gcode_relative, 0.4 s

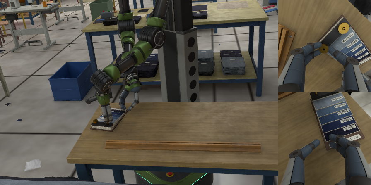R 418 149 889, 63 17 -76, 27 -96 1, 24, tips 0 -21 145, 12 20 147, -12 20 147. L 578 210 919, 1 3 -100, -39 -92 -3, 17, tips 0 17 145, 12 -16 146, -12 -16 146. Base. Camera 1219 1368 1670, -53 -73 -44, -77 63 -12

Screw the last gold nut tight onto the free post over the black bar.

T1 G91 G1 X0.0 Y0.0 Z0.0 A0.0 B0.0 C0.0 S26.7
T2 G91 G1 X0.3 Y0.2 Z-5.1 A0.0 B0.0 C0.0 S1.7
